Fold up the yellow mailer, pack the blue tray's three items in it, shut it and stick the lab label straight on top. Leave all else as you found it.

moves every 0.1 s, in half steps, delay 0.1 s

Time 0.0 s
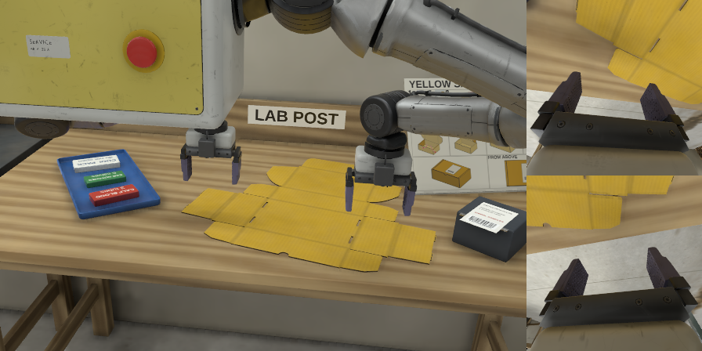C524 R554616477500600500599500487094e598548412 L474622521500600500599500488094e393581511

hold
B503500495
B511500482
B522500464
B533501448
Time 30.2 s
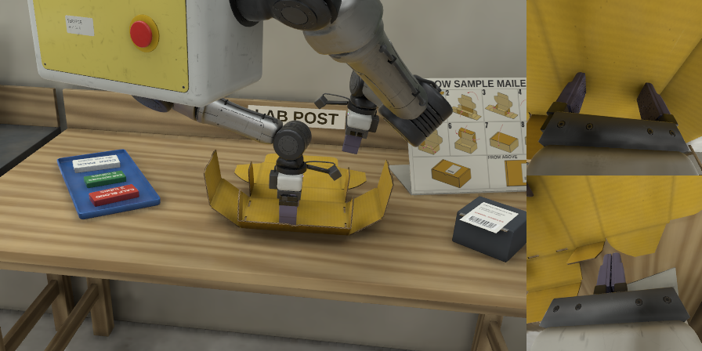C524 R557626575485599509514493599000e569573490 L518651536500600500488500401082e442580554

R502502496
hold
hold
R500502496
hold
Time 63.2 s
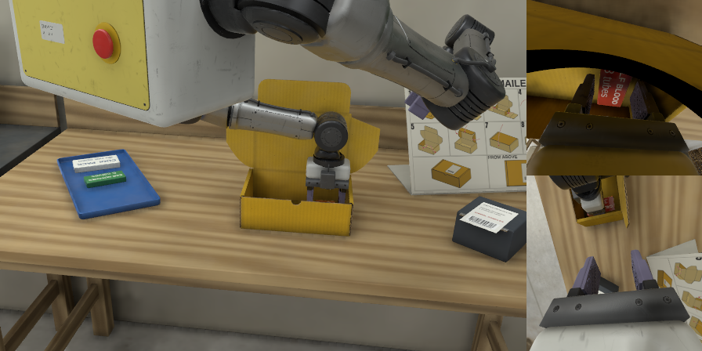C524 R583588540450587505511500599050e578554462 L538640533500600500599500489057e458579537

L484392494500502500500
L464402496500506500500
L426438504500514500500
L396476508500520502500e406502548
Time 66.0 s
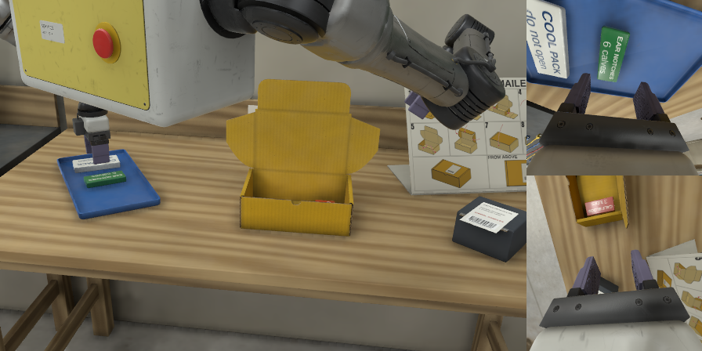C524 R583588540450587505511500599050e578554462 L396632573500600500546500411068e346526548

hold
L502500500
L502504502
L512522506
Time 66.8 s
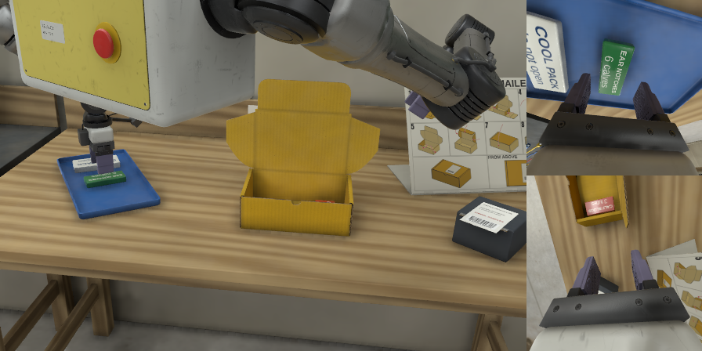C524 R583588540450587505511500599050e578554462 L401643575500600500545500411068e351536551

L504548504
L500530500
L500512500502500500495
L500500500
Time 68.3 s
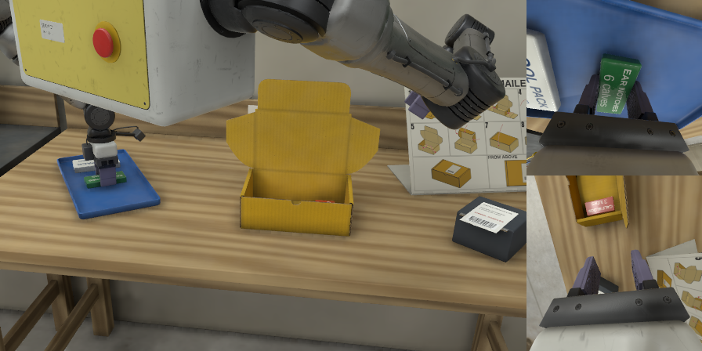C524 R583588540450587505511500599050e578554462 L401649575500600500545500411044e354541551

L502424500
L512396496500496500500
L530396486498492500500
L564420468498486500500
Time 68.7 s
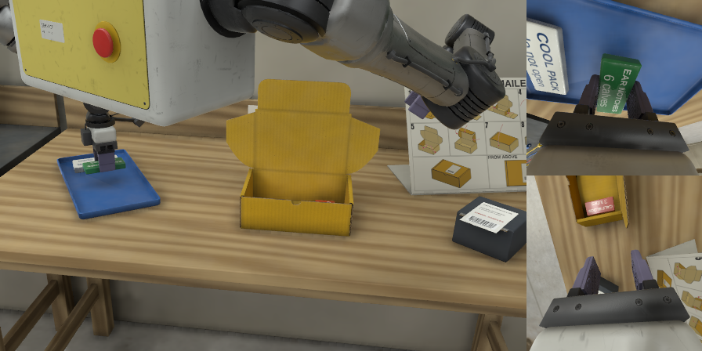C524 R583588540450587505511500599050e578554462 L403634574500600501547501412044e349530550

L594452454500478500500
L612480442500474500500
L616490442500472500500
L616496442500472500500e562572528
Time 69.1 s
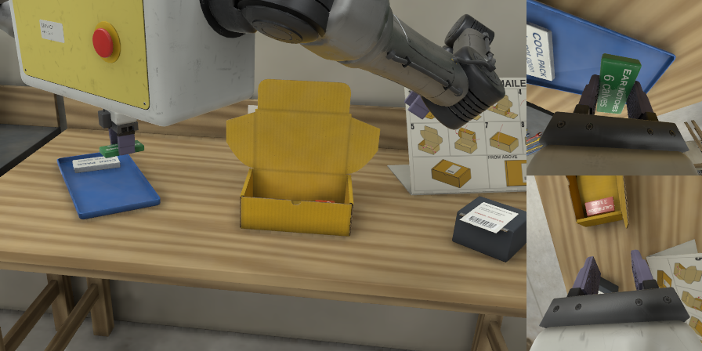C524 R583588540450587505511500599050e578554462 L422625565500600500560500420044e355537553

L616496444500474500500
L616496444500474500500
L614494442500472500500
L614496442500472500500
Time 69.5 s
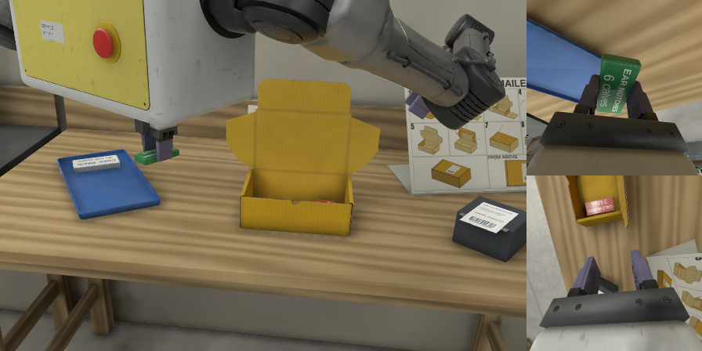C524 R583588540450587505511500599050e578554462 L445624554499600500574501433044e370553558

L616496444500474498500
L618496450500474498500e612568504
L618498454500472500500e618560500
L620500460500472500500
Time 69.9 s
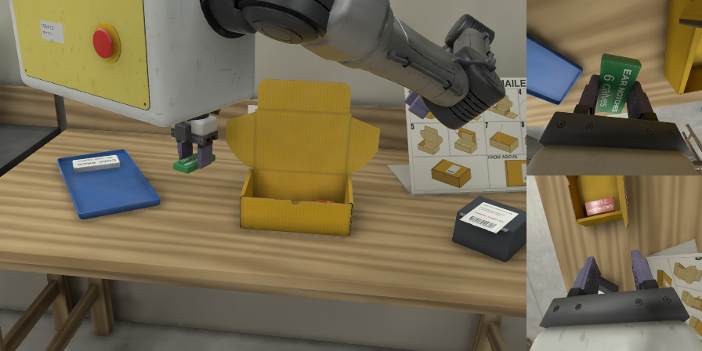C524 R583588540450587505511500599050e578554462 L469623543500600500586500448044e393568559

L624500466500472500500
L624502474500472500500
L626504480500472498500
L626506486500470498500
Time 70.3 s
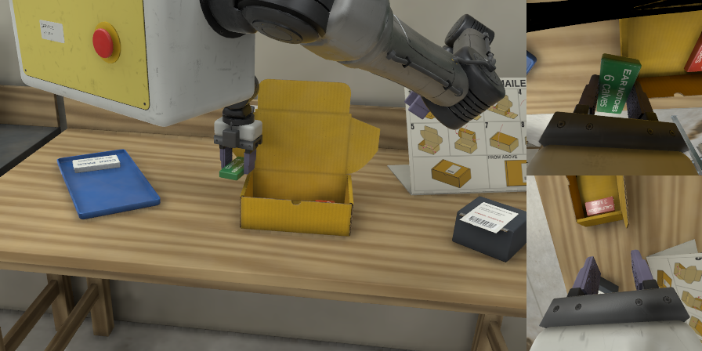C524 R583588540450587505511500599050e578554462 L494623536499600500594501467044e418577554

L624506488500472498500e620512470
L612504490502474500500
L594504494502478500500
L556502496
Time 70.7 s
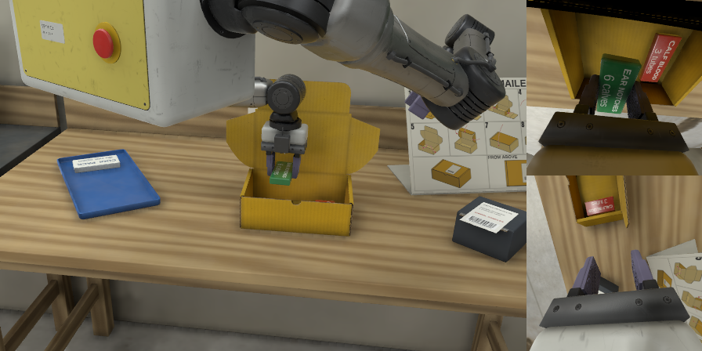C524 R583588540450587505511500599050e578554462 L518625534499600500599501486044e440579548

L520502500500496498500
hold
hold
hold
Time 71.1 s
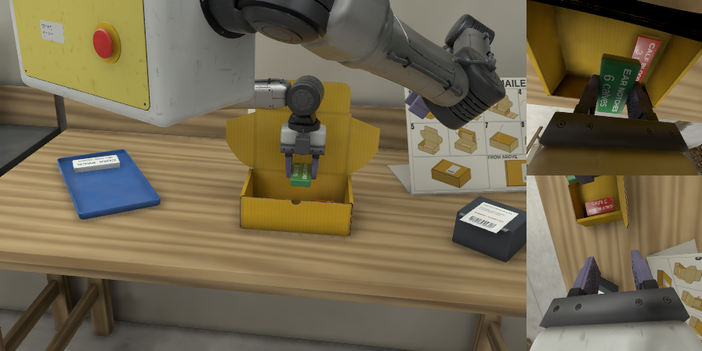C524 R583588540450587505511500599050e578554462 L523625534500600500599500489044e443579547

hold
L500526504
L500554510
L500576508
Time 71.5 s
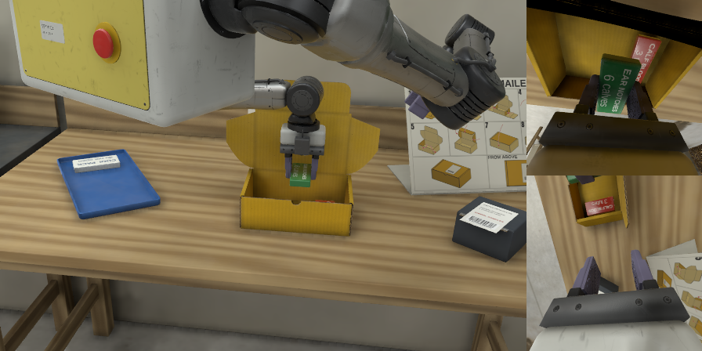C524 R583588540450587505511500599050e578554462 L523628534500600500599500489044e443580546

L500580504
L500574500
L500564500e508510482
L500548500e508506488
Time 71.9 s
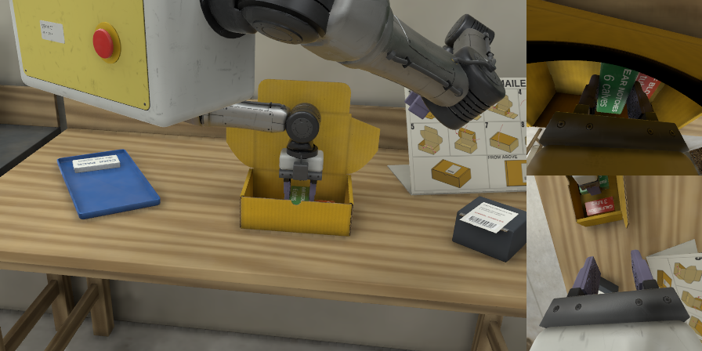C524 R583588540450587505511500599050e578554462 L523644535500600500599500489044e443584541

L500534500500500500510
L500518500
hold
hold
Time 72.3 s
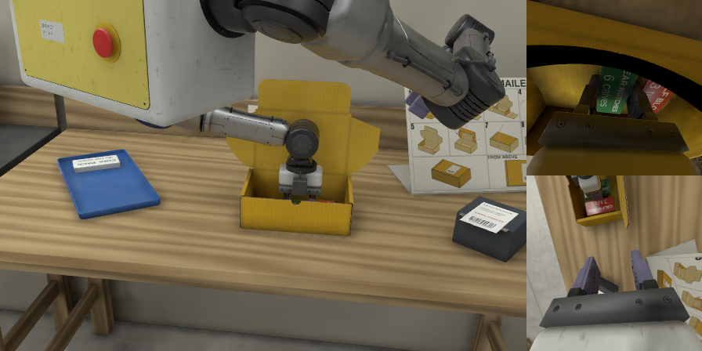C524 R583588540450587505511500599050e578554462 L523650535500600500599500489044e444584540

hold
hold
hold
hold
hold
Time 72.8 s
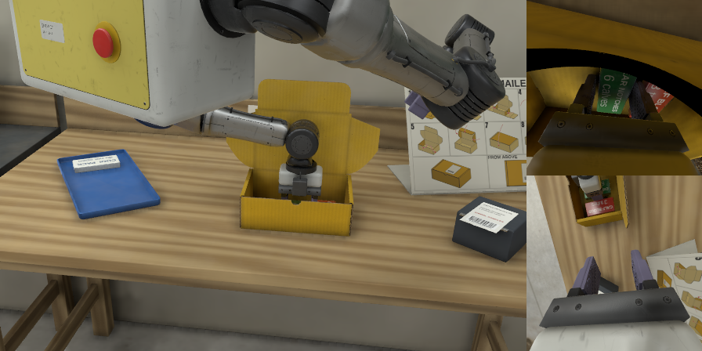C524 R583588540450587505511500599050e578554462 L523650535500600500599500489054e444584540

hold
L500474498
L500444498
L502412498
L496396496500502500528
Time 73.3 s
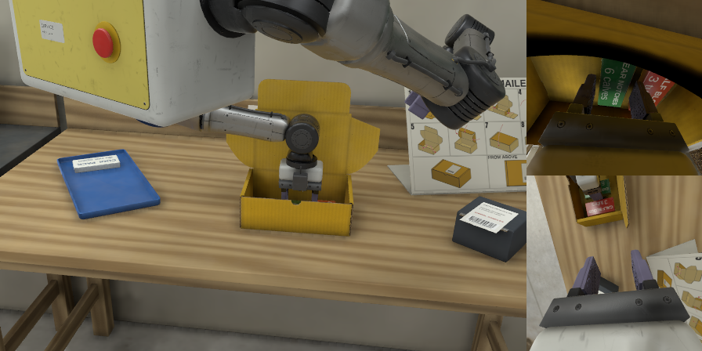C524 R583588540450587505511500599050e578554462 L523642535500600500599500489054e443583543

L478392496500506500500e480472540
L452404498500510502500
L416444504500516502500
L388482508500522502500
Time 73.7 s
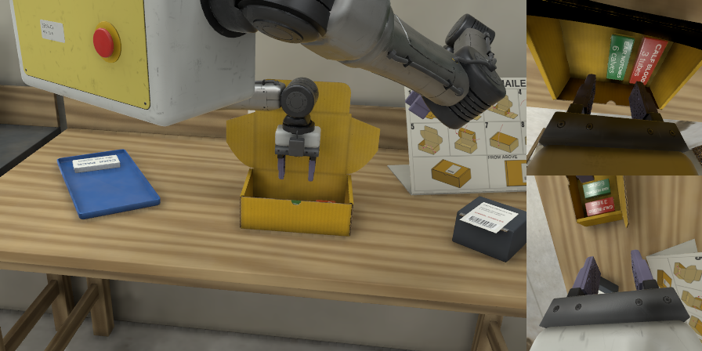C524 R583588540450587505511500599050e578554462 L517622534500600501599500484062e435578551

L372506512498526502500
L372508516498528502500
L376508522500528500500e376470528
L376508528500526500500
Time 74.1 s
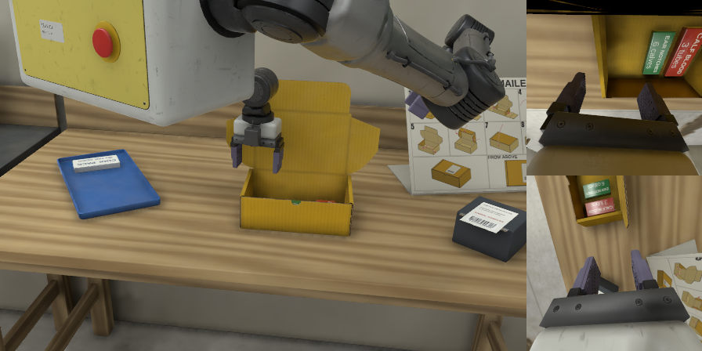C524 R583588540450587505511500599050e578554462 L492622537500600500594500466082e410575556

L378510538500526502500
L382510546498524502500
L388510554498524500500
L390510562500524500500
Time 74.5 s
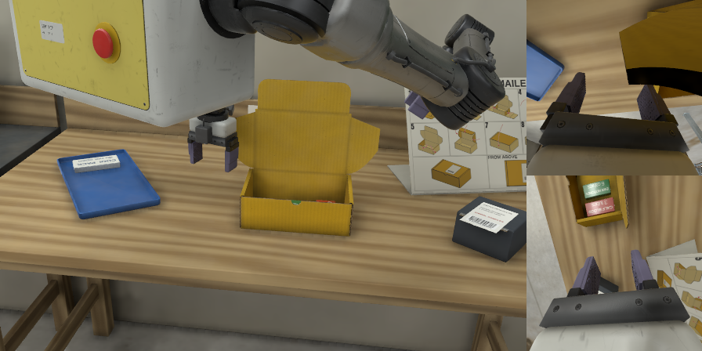C524 R583588540450587505511500599050e578554462 L468624545500600500587500450082e385565559

L392512566500524500500
L396512568500522500500
L396510570500522500500e424428492
L396510570500524502500e434428492
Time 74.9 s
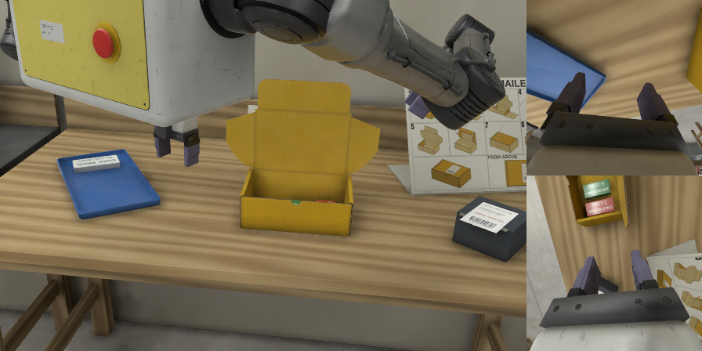C524 R583588540450587505511500599050e578554462 L446626558500600500577500436082e367551557

L394510570500524500500
L394512568500524500500
L394512568500524500500
L396510570500524500500
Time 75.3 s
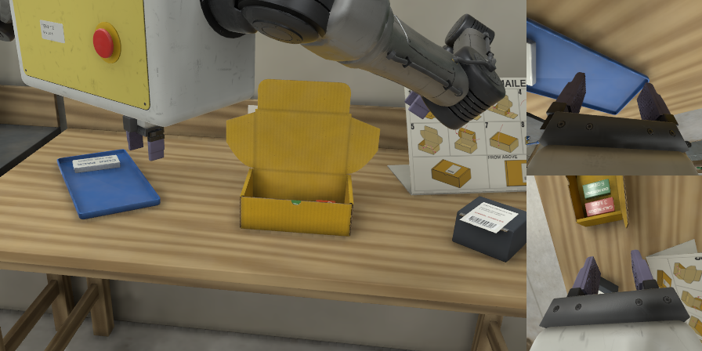C524 R583588540450587505511500599050e578554462 L424628572500600500565500424082e356538554

L396510570500522500500
L396510568502522500500
L396512568502524500500
L398510568500524502500
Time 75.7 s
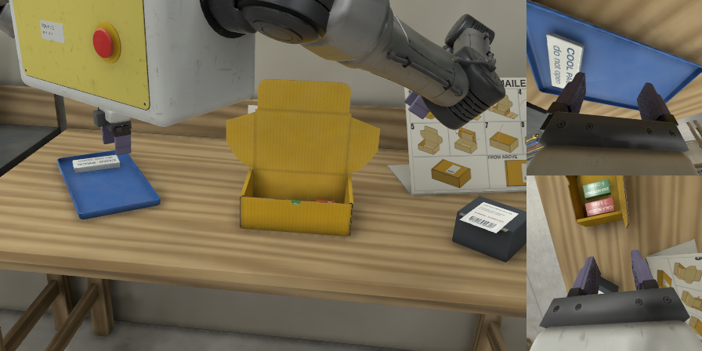C524 R583588540450587505511500599050e578554462 L403630586500600500552500415082e350531551

L406510562500522502500
L422506552500518500500
L454504530502512500500
hold
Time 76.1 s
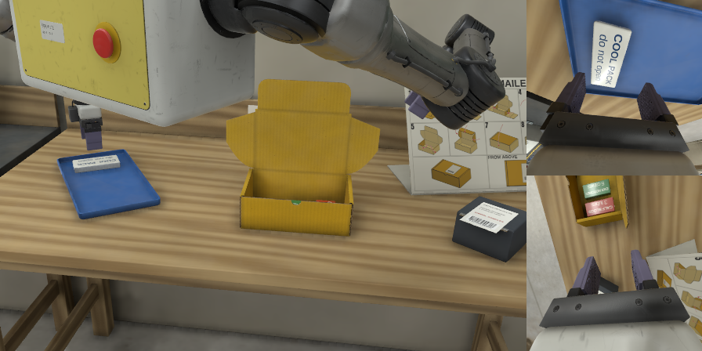C524 R583588540450587505511500599050e578554462 L385632598500600500540500408082e349530550

L500502500
hold
L502504500
L514524502
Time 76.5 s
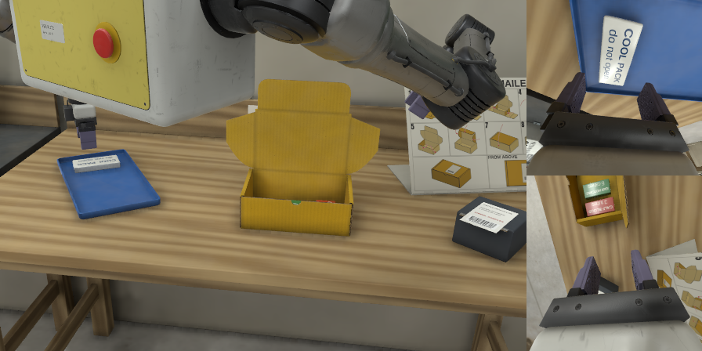C524 R583588540450587505511500599050e578554462 L384632599500600501538501408082e349530550

L524546506
L526558506
L518558504500500500495
L508554502
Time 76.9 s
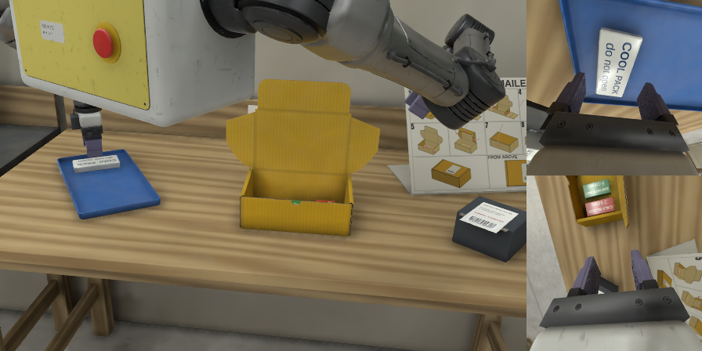C524 R584588540450587505511500599050e578554462 L388641600500600500539500408082e354539553

L502548500
L500530500
L500512500
L498500500500500500495
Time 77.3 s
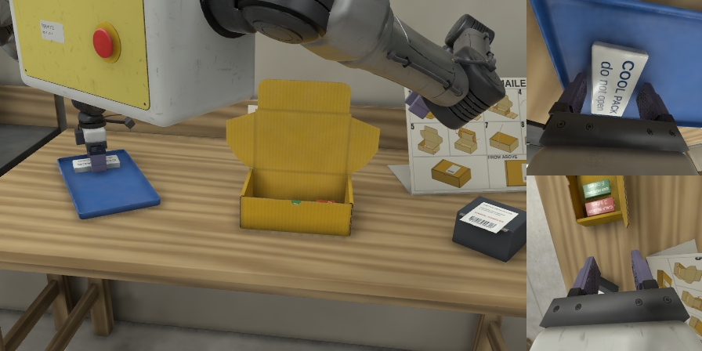C524 R583588540450587505511500599050e578554462 L389649600500600500539500408077e357544553

hold
L500500500500500500495
hold
L500500500500500500495
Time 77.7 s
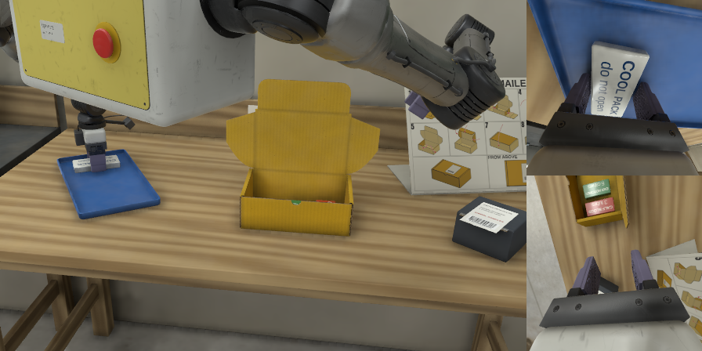C524 R583588540450587505511500599050e578554462 L389649600500600500539500408067e357544553

hold
L500500500500500500495
L500500500
L500500500500500500495
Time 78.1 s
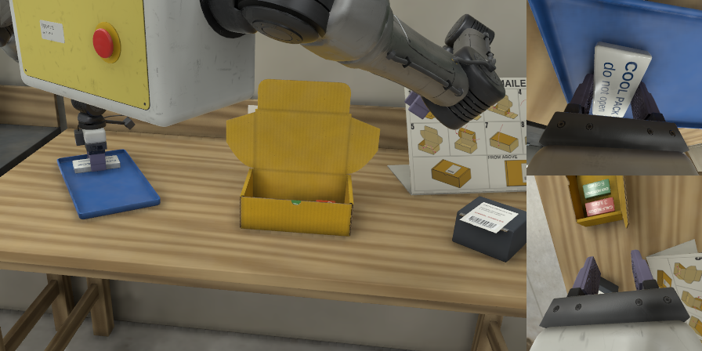C524 R583588540450587505511500599050e578554462 L389649600500600500539500408058e357544553

hold
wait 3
L500466500
L502428498
L508398496500496500500
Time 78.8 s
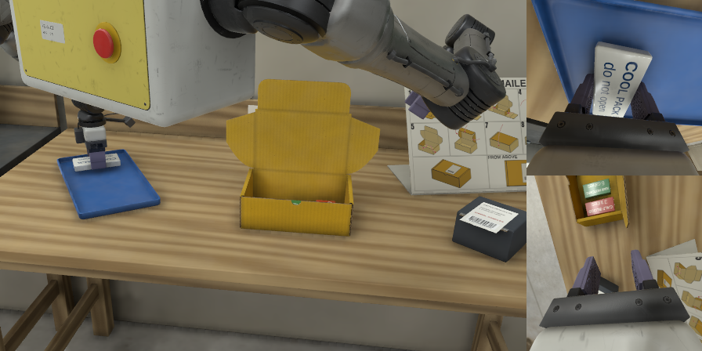C524 R584588540450587505511500599050e578554462 L389643599500600501539501408058e354539552

L522394486498492500500
L552416464498486500500
L580448446500480500500
L598476432500476500500
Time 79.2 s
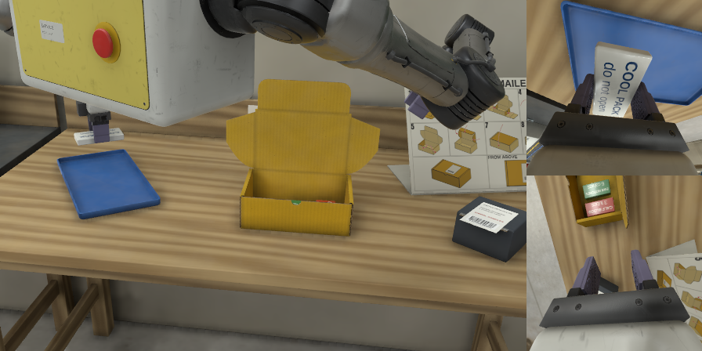C524 R583588540450587505511500599050e578554462 L398626593499600500547501412058e350529551

L602490428498474498500e518520512
L602496428498474498500e526530516
L602496430500474500500e532538518
L602496430500474500500e538546518
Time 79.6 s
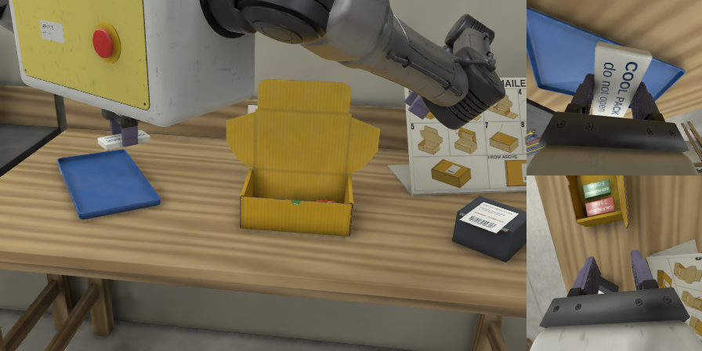C524 R583588540450587505511500599050e578554462 L419624579500600500562500422058e354535554

L600496430500472500500e544552518
L600496430500472500500e552556518
L602496430500474500500e560560518
L602496430498474500500
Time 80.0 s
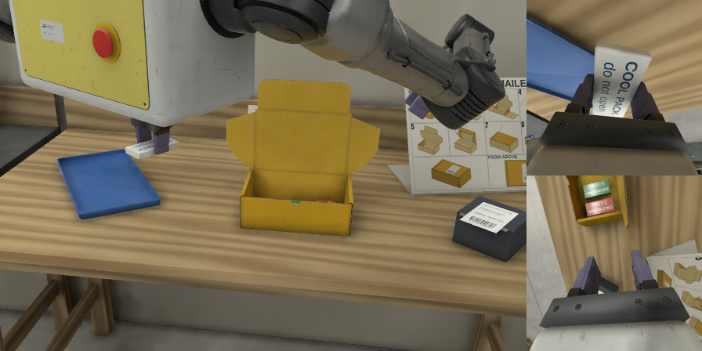C524 R583588540450587505511500599050e578554462 L440624564500600500576501435058e365546558

L602496428498474500500
L600496428500474500500
L602496430500474498500
L604498434500472498500
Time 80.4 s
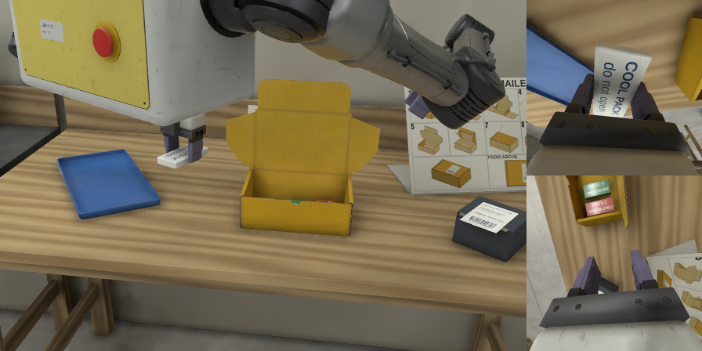C524 R583588540450587505511500599050e578554462 L460623550500600500587500450058e381561559

L606498440500472500500e606562498
L610500448500472500500
L614500456500472500500
L618504468500470500500
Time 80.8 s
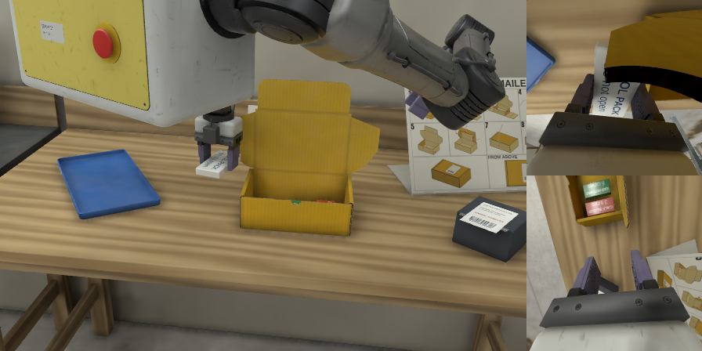C524 R583588540450587505511500599050e578554462 L483623539500600500595500469058e403573557

L618506480500472500500
L608506488500474498500
L590504492500478498500
L552504496500486500500
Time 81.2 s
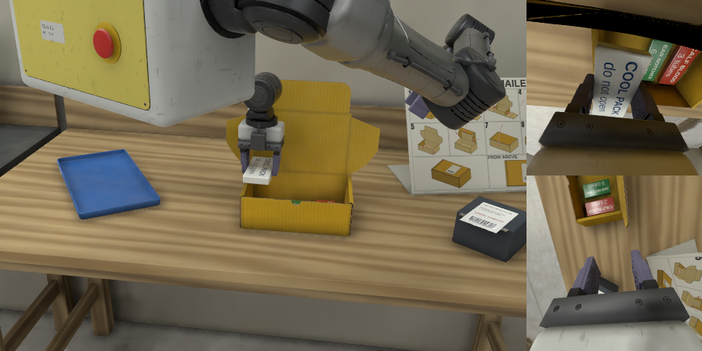C524 R584588540450587505511500599050e578554462 L505624536500600499599500487058e425579552

hold
hold
hold
hold
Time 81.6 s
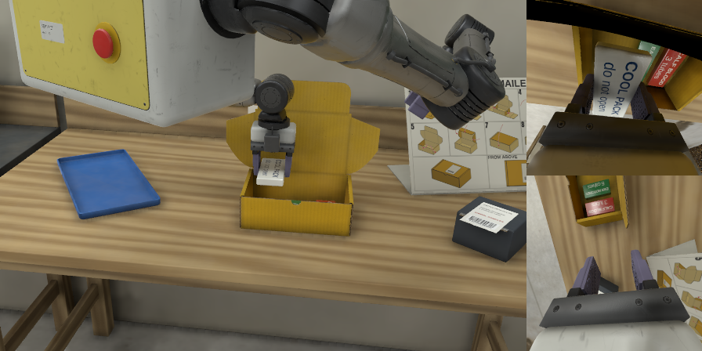C524 R583588540450587505511500599050e578554462 L507625536500600500599500489058e427579551

hold
L500526506e500500500
L500554510
L500574508
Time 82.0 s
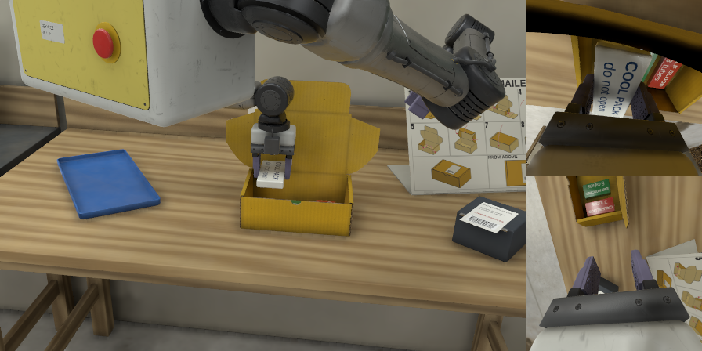C524 R583588540450587505511500599050e578554462 L507630537500600500599500489058e427580551

L500578502
L500574500
L500564500
L500548500
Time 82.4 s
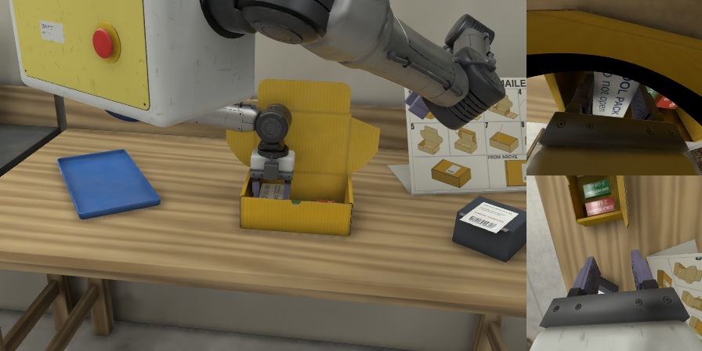C524 R583588540450587505511500599050e578554462 L507645537500600499599500489058e428584546

L500534500502500500510
L500518500
L500506500
hold
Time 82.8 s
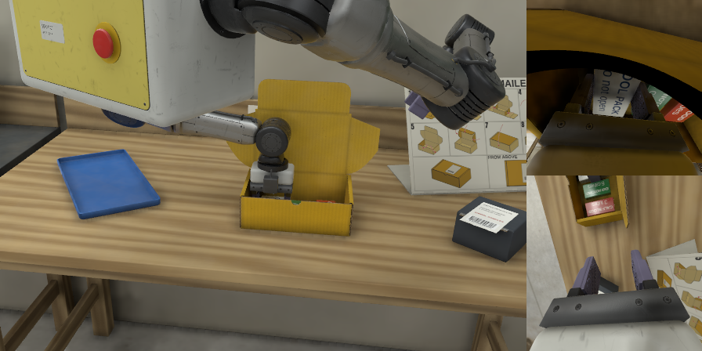C524 R583588540450587505511500599050e578554462 L507650537500600500599500489067e428585545

hold
hold
L500472500e496488514
L500442500
L500408498
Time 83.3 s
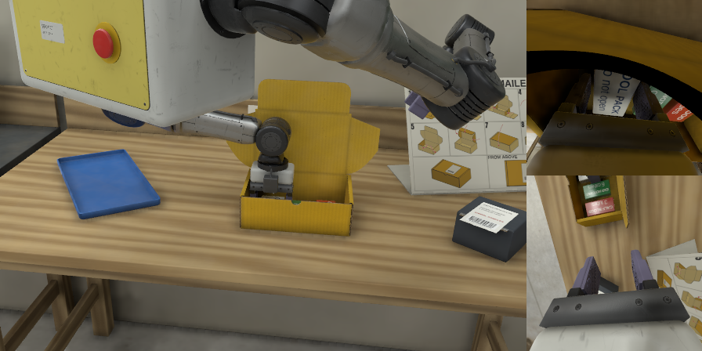C524 R583588540450587505511500599050e578554462 L507646537500600500599500489068e428584547

L500392494
L500390492
L498406494e504472526
L498444496
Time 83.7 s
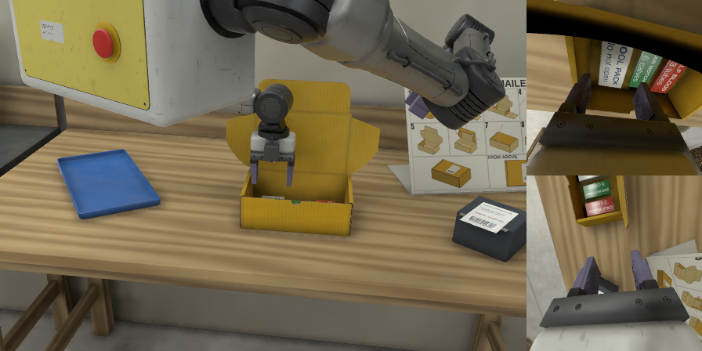C524 R583588540450587505511500599050e578554462 L507625536500600500599500489068e427579552

L500478498
hold
hold
hold
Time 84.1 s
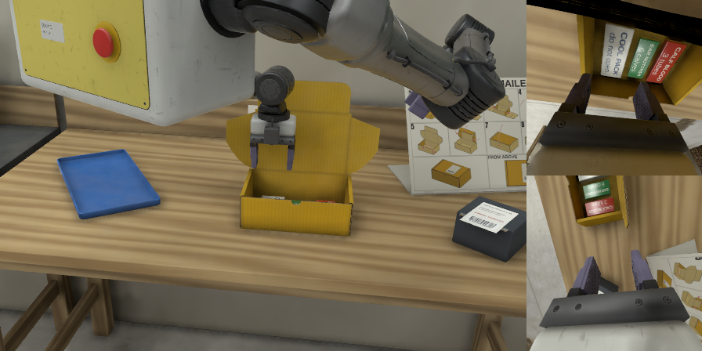C524 R583588540450587505511500599050e578554462 L507620535500600500599500489068e428578553

R504500494 L504500498 B501500502
R508500484500502500500 L508500492500502500500 B502501505
R514500474500504500500 L514500486500504500500 B503502510
R516500468500506500500 L514500482500506500500 B504503513
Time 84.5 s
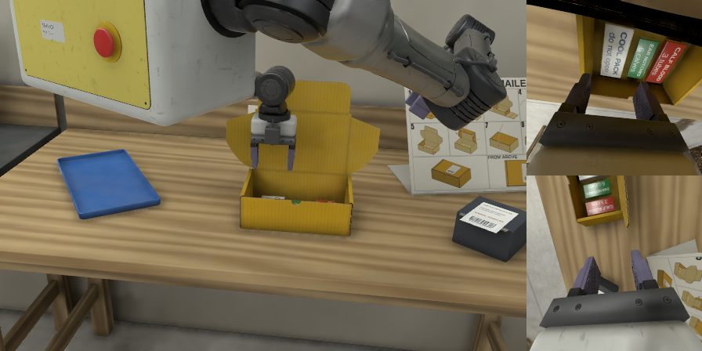C524 R584588540450587505511500599050e579555461 L508620535500600500599500489068e428578553

R520500460500508500500 L518500476500506500500 B505503517
R524500452500508500500 L522500472500508500500 B506503519
R526500446500508500500 L526500468500508500500 B506503521
R528500444500508500500 L526500470500510500500 B507503522
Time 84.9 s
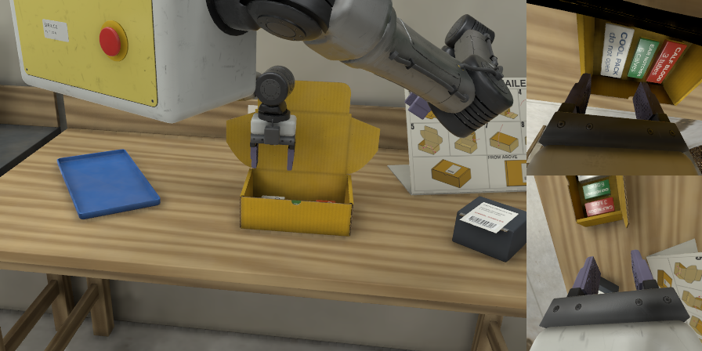C524 R584588540450587506511500599050e583558460 L507620535500600500599500489068e428579552

R526500444500508500500 L524500468500510500500 B507503523
R526500444500510500500 L526500468500510500500 B507504523
R524500448500510500500 L524500470500508500500 B507504522
R520502452500508500500 L520500472500508500500 B507503520
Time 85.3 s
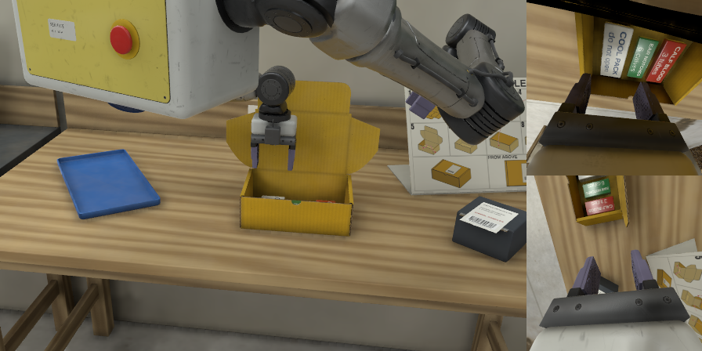C524 R584588540451587506512500599050e586561459 L507620535500600500599500489068e427580551

R520500458500506500500 L520500476500506498500 B506502517
R518500464 L516500480500506500500 B504502514
R512500472500504502500 L510502484 B503501511
R506500484 L506500490500502500500 B502500507
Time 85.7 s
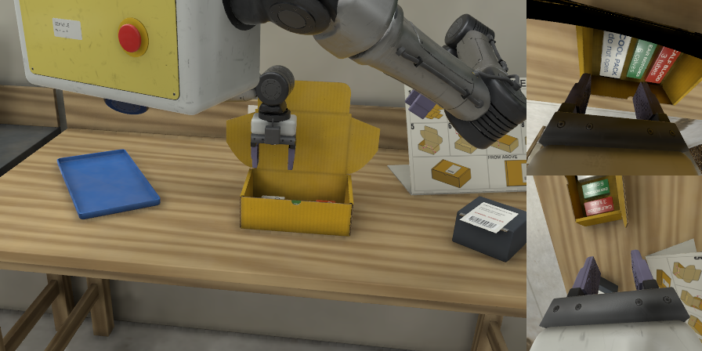C524 R583588540451587506511500599050e589562459 L507620536500600500599500489068e427580550

R506500492500502500500
hold
hold
hold
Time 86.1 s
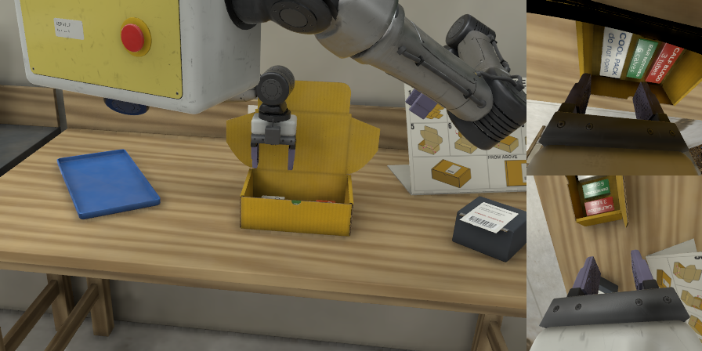C524 R584588540450587506511500599050e589562459 L507620535500600500599500490068e427580550

R500498502
hold
hold
hold
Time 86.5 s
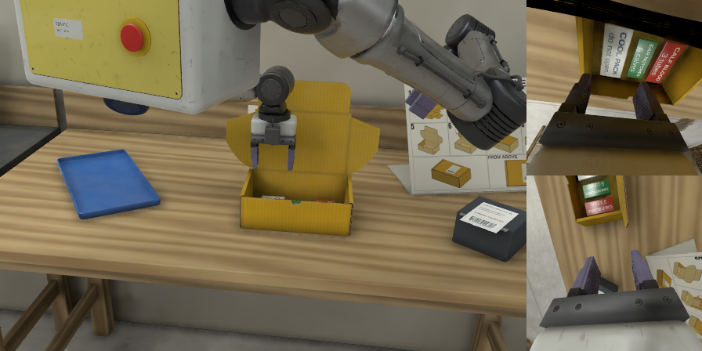C524 R584588540450587506511500599050e589562459 L507620536500600500599500490068e427580550

R484492506500500500495 L474482504506526492495
R468484514498500500500 L448462508512554482500
R448478522e500488518 L426448514516574476500
R438474526498500500500e502484522 L422444514516580476495
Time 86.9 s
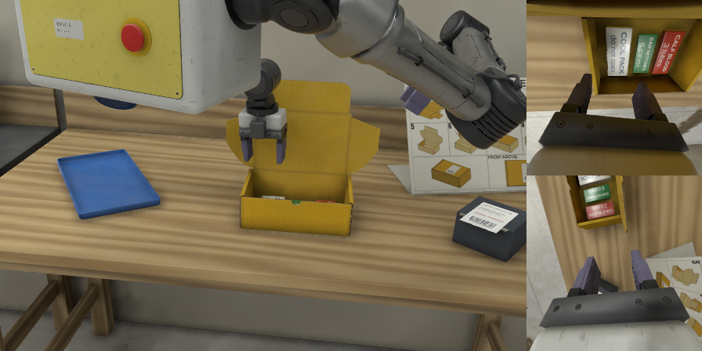C524 R578585543450587505511501599046e589561461 L499614537511599506591492459063e415576556

R438470526496500500500 L424442512516582474500
R434470528 L426444514516582474495
R430472530496500502500 L432448526516580476500
R432470528e490488538 L446452540516578476495
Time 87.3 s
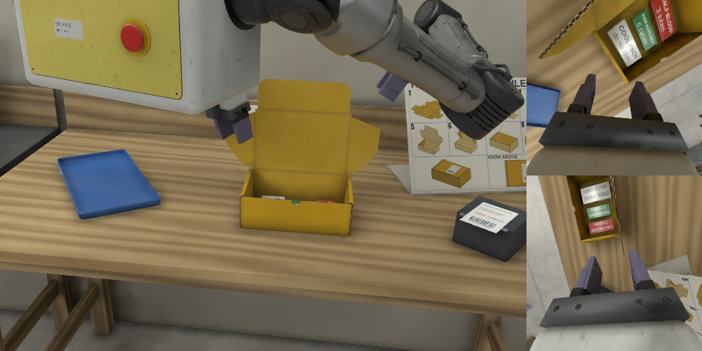C524 R564579548450587503511503599045e587560468 L484602540532595505552487415054e392564563

R436468528e496476536 L466460560514574476500
R440470526498500500500 L482468578514570478495
R446474524496500502500 L494478586512562482500
R458482518 L500484582510552484500
